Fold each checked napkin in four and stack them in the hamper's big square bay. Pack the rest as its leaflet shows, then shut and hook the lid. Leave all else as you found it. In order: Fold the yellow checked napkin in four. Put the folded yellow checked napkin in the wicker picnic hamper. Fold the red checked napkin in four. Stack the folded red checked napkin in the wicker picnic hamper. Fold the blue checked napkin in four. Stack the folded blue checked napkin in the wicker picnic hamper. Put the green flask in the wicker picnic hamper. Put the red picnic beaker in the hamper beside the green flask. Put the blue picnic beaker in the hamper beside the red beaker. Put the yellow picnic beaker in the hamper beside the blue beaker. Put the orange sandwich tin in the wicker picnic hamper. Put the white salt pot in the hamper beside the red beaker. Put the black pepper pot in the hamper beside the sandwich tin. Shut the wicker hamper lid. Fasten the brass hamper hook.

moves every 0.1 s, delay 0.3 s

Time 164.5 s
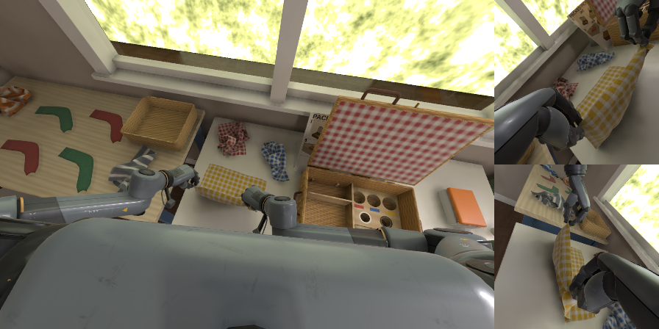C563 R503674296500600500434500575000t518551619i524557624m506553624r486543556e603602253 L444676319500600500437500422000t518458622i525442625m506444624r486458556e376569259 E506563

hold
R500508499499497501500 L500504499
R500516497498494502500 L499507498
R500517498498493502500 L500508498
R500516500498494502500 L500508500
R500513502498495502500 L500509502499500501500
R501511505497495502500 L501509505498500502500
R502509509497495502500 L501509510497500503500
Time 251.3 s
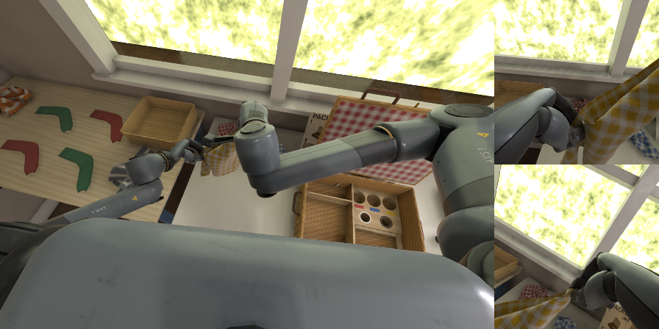C563 R498606335485594532517471594000t515546622i524552625m506547623r486543556e591567300 L460648337564577508512500401000t517460623i524444625m506445624r486457557e380582242 E506563

hold
hold
hold
hold
hold
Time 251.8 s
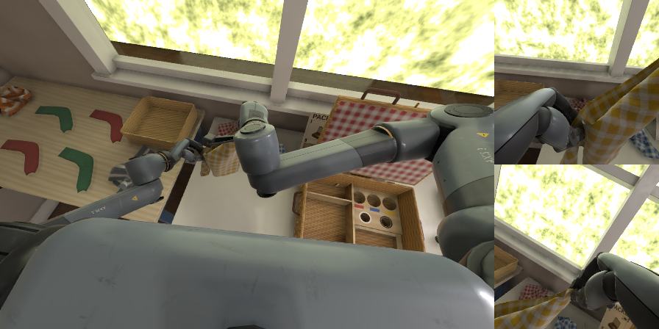C563 R498606335485594532517471594000t515546622i524552625m506547623r486543556e591567300 L460648337564577508512500401000t517460623i524444625m506445624r486457557e380582242 E506563

R506507497499500498500e502498499 L500494500502502505500
R511514495498501497500e505500497 L500489500503504509500
R513516493498502497500e504502496 L500488501504505511500
R513516493498502497500 L500488501504505511500
R512516493497502497500 L500487501504506511500
R512516493497502497500 L500488500504506511500
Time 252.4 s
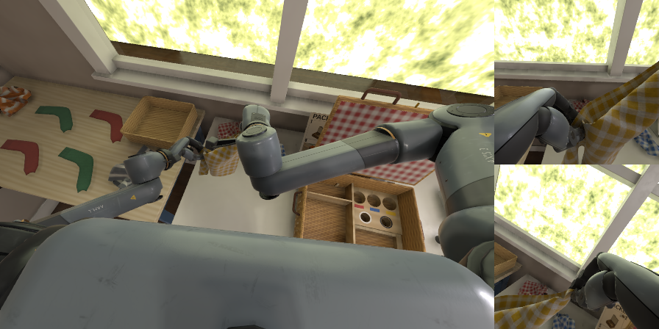C563 R500609334488594530517472594000t515546622i524552625m506547623r486543556e593567299 L459646337559580508509503400000t517460623i524444625m506445624r486457557e379579243 E506563

R512516494497502496500 L500488501504505511500
R512516494497502496500 L500488501504505511500
R513516493497502497500 L501488501504506511500
R513516493498502497500 L501488500504505510500
R512516494498501497500e504501496 L500488500504505510500
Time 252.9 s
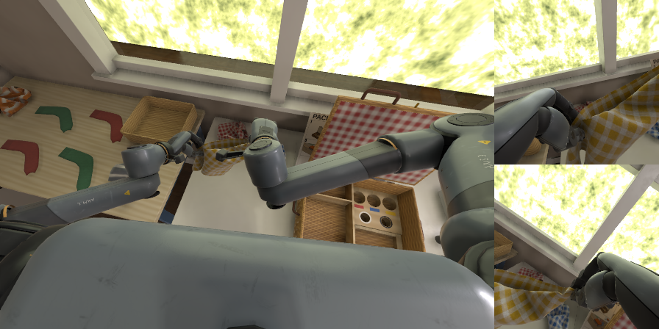C563 R507618330495596526519475595000t515546622i524552626m506547623r486543556e595569297 L458640337541591510497512401000t517460623i524444625m506445624r486457557e376572249 E506563

R512516494497501497500e504499497 L500488500504506511500
R512515494497502496500 L500489501504505511500
R511515493497502496500 L500489501504505510500
R507509496 L500493500503503506500
L500498500501501502500
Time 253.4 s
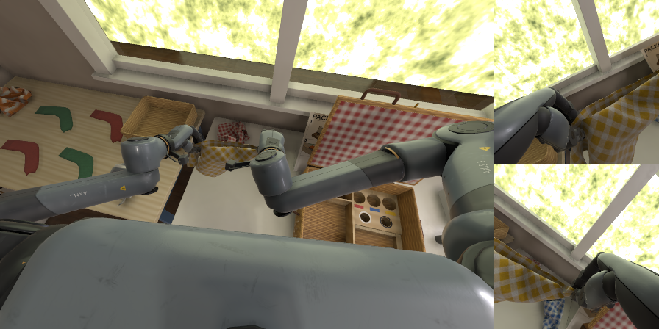C563 R514627326501598522521479595000t516546622i524553626m506547623r486543556e598571294 L458634338523596514484518403000t517460623i524444625m506445624r486457557e375565255 E506563

L500500500
hold
hold
hold
hold
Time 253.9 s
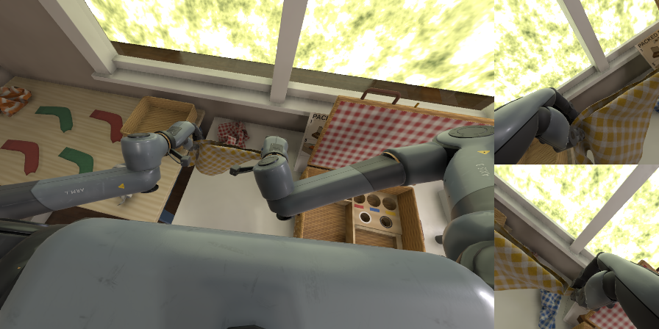C563 R517631324505598519522480596000t516546622i524553626m506547623r486543556e599572293 L458631338514598517478520405000t517460623i524444625m506446624r486457557e374563257 E506563

hold
hold
hold
hold
hold
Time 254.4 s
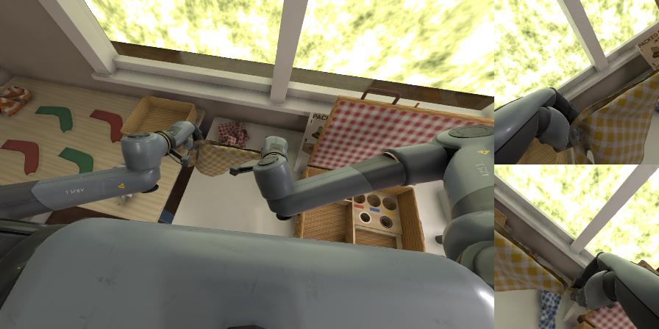C563 R517631324505598519522480596000t516546622i524553626m506547623r486543556e599572293 L458631338514598517478520405000t517460623i524444625m506446624r486457557e374562257 E506563

hold
hold
hold
L498500500
L496500501t502488495i499508497m500505497
L495500501t501491497i500506498m500504498
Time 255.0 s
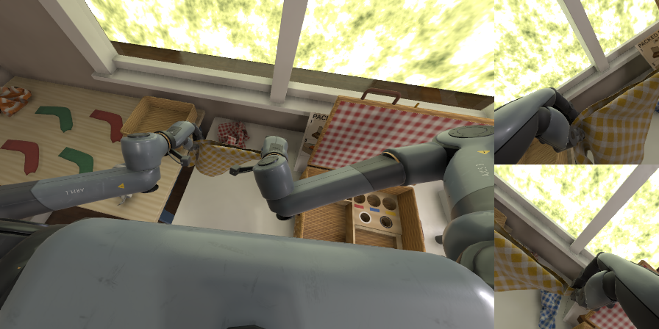C563 R517631324505598519522480596000t516546622i524553626m506547623r486543556e599572293 L458631338514598517478520404000t517460623i524444625m506446624r486457557e374563257 E506563

L494500501t501494498i500505499m500503499
L495500501t501495499i500504499m500502499
L495500501t501496499i500503499m500501499r500500501
L495500501t500497499r500501502
L495500501i500502499m500501500r500501503
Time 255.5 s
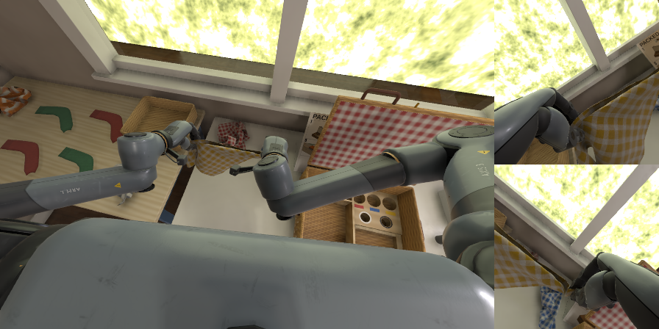C563 R517631324505598519522480596000t516546622i524553626m506547623r486543556e599572293 L455631339514597517478520404000t517461623i524444625m506445624r486457557e374560256 E506563

L495500501t500498499r500501503
L495500501t500498500m500501500
Li500501500r500501502
Lt500498500r500501502
hold
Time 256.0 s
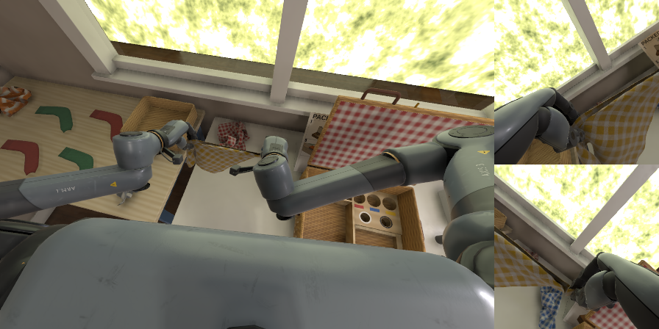C563 R517631324505598519522480596000t516546622i524553626m506547623r486543556e599572293 L452631339514597517478520405000t517462623i524445624m506445624r487458560e374558255 E506563

Lr500500502
hold
hold
hold
hold
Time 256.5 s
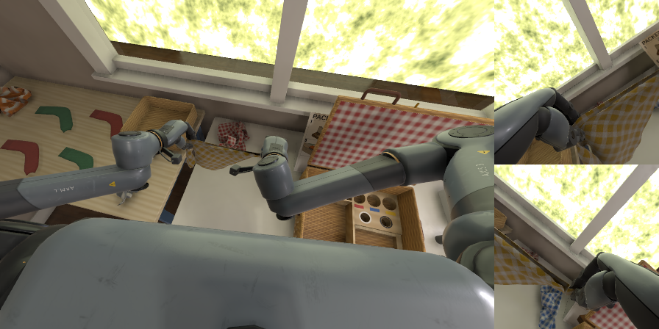C563 R517631324505598519522480596000t516546622i524553626m506547623r486543556e599572293 L452631340514598517478520404001t517462623i524444625m506445624r487459563e373557255 E506563

hold
hold
hold
hold
hold
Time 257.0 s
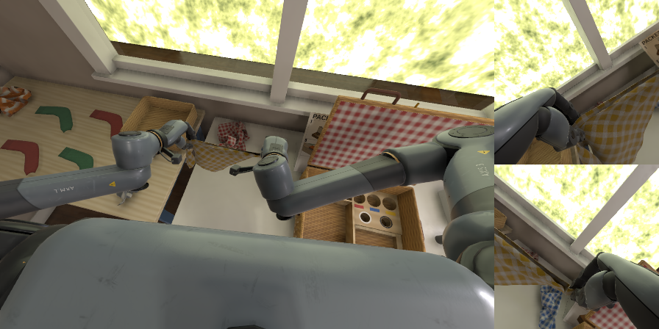C563 R517631324505598519522480596000t516546622i524553626m506547623r486543556e599572293 L452631340514597517478520404001t517462623i524444625m506445624r487459563e373557255 E506563

hold
hold
hold
hold
hold
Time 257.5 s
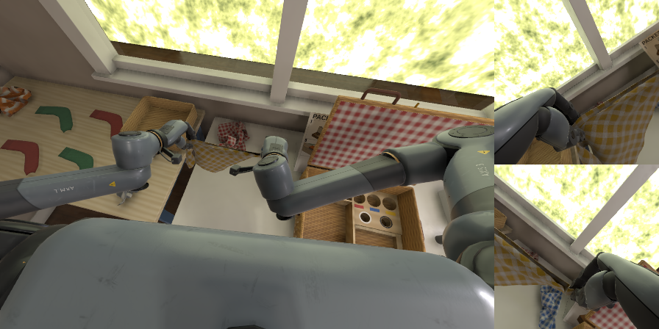C563 R517631324505598519522480596000t516546622i524553626m506547623r486543556e599572293 L452631340514597517478520404001t517462623i524444625m506445624r487459563e373557255 E506563

hold
L498499500
L497499500t500499500
L497500500r500500501
L497500501
L497499501
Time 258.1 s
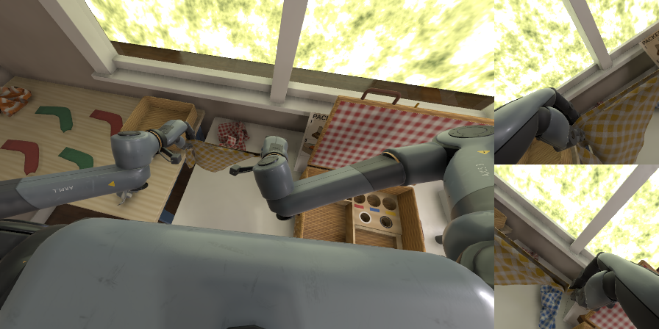C563 R517631324505598519522480596000t516546622i524553626m506547623r486543556e599572293 L452631340514597517478520404001t517462624i524444625m506445624r487459563e373557255 E506563

L497499501
L498500500
hold
Li500501500
hold
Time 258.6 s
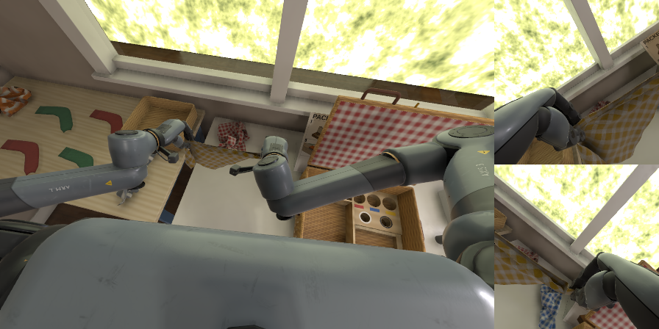C563 R517631324505598519522480596000t516546622i524553626m506547623r486543556e599572293 L450630340514598517478520404000t517462624i524445625m506445624r487459564e373555255 E506563

hold
hold
hold
hold
hold
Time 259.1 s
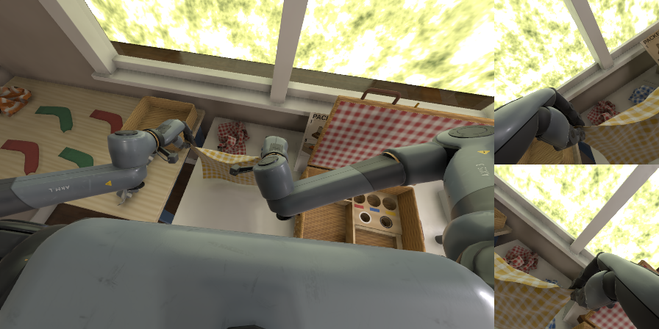C563 R517631324505598519522480596000t516546622i524553626m506547623r486543556e599572293 L450631340514598517478520404000t517461624i524445625m506446624r487459564e373555255 E506563

hold
hold
hold
hold
hold
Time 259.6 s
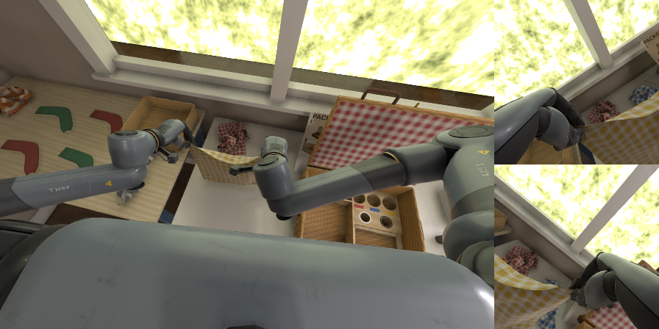C563 R517631324505598519522480596000t516546622i524553626m506547623r486543556e599572293 L450631340514597517478520404000t517461624i524445625m506446624r487459564e373555255 E506563

hold
hold
hold
hold
hold
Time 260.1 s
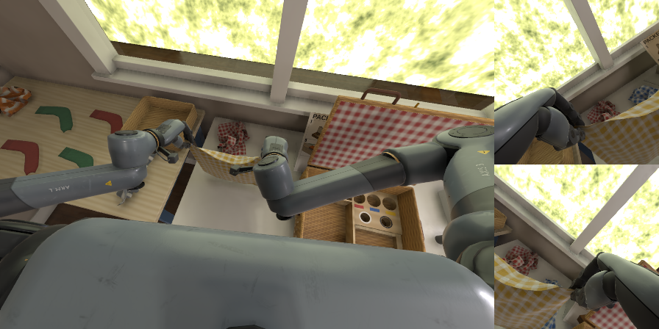C563 R517631324505598519522480596000t516546622i524553626m506547623r486543556e599572293 L450631340514597517478520404000t517461624i524445625m506446624r487459564e373555255 E506563

hold
hold
hold
hold
hold
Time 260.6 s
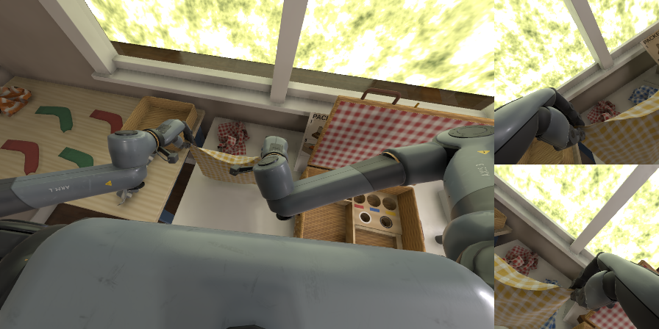C563 R517631324505598519522480596000t516546622i524553626m506547623r486543556e599572293 L450631340514597517478520404000t517461624i524445625m506446624r487459564e373555255 E506563

hold
hold
hold
hold
hold
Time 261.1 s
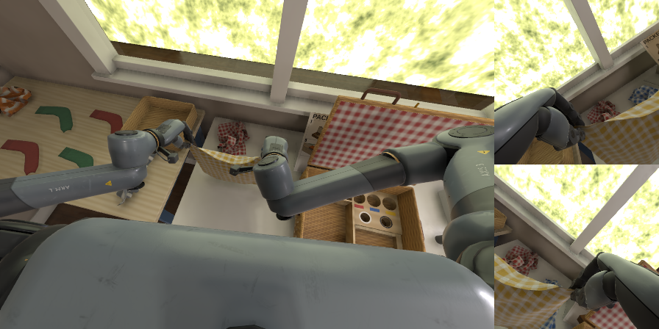C563 R517631324505598519522480596000t516546622i524553626m506547623r486543556e599572293 L450631340514597517478520404000t517461624i524445625m506446624r487459564e373555255 E506563

hold
hold
hold
hold
R501501500498500500500 L500500501499500503500t500496499i500502499m500502500
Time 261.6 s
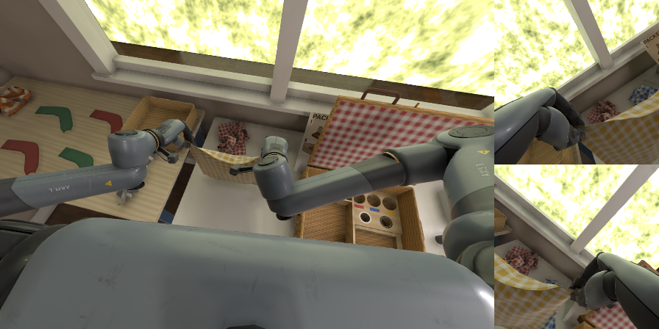C563 R517631324505598519522480596000t516546622i524553626m506547623r486543556e599572293 L450631340514597517478520404000t517461624i524445625m506446624r487459564e373555255 E506563

R501501501496501500500 L500501502497499505500t502486495i499507497m500506497r500500499
R502501502495501500500 L501501503496499506500t503475488i499513494m500511494r500500498
R502501503495500500500 L501501503496500506500t505467483i499517492m500514492r500500497
R502501502495500499500 L501501502496500506500r500500497
R501501502495500499500 L501501502496499506500r500500497
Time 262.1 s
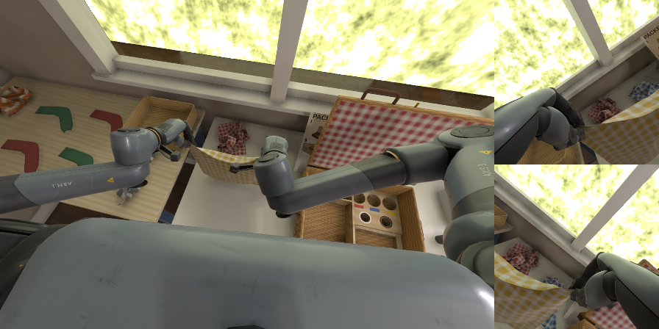C563 R517631325505599515522484596000t516546622i524553626m506547623r486543556e599572293 L450631341510599514478516404000t516460623i524445624m506448623r487459564e373555257 E506563

R501501502494500500500 L500501502497499506500r500500497
R502501502495500500500 L500501502497500506500
R501500501497500500500 Lr500499498
R501500500 L501500500499500501500r500499498
Li499517492
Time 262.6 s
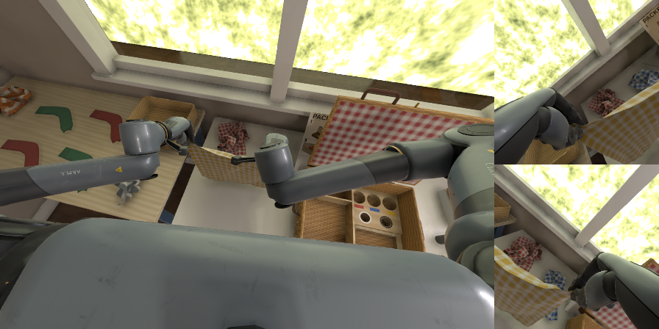C563 R518632326505600505522494597000t516546622i524553626m506547623r486543556e600571292 L450632342498600507478507403000t515457622i524446624m506449622r487459559e375558262 E506563

Lr500499499
hold
hold
hold
hold
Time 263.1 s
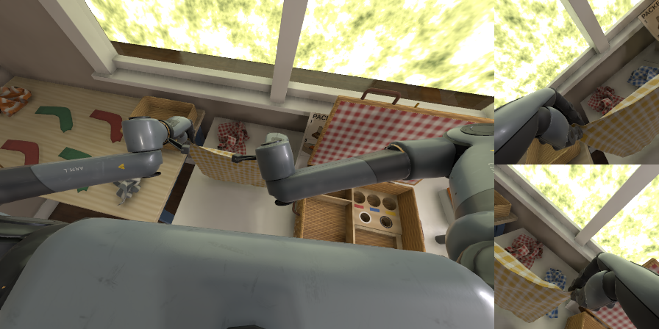C563 R519632326505600504522495597000t516547622i524553626m506547623r486543556e600570292 L450632342496600506477505403000t514457622i524446624m506449622r486458557e375559264 E506563

hold
hold
hold
hold
hold
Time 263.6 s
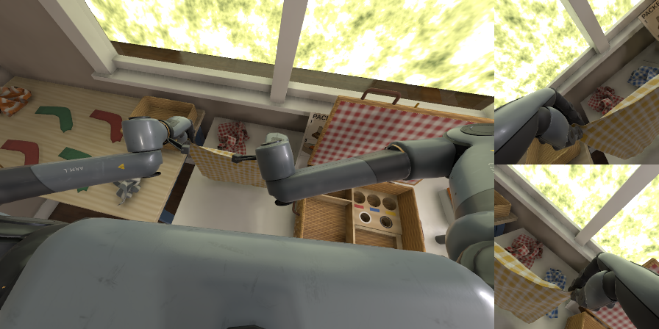C563 R519632326505600504522495597000t516547622i524553626m506547623r486543556e600570292 L450632342496600506477505403000t514457622i524446624m506449622r486457557e375559264 E506563

hold
R500505497 L500505498e501500502
R500509495500500499500 L500509495
R500511493 L499511493
R499512492e497505500 L499512492
R498512490501500500500e496506500 L498512490501500500500
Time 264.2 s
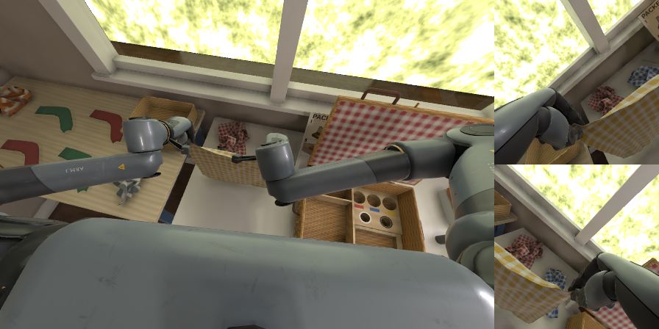C563 R519633325505600504522495597000t516547622i524553626m506547623r486543556e600571292 L450633341496600506477505403000t514457622i524446624m506449622r486457557e375559264 E506563

R497512488502500500500e495509499 L498512488502500499500
R497513486502500500500e494511498 L497513486502500499500
R497514485502500499500e494511499 L497513485502500500500
R496514485502500499500 L497513484502500500500
R496513485502500500500 L496513485502500499500
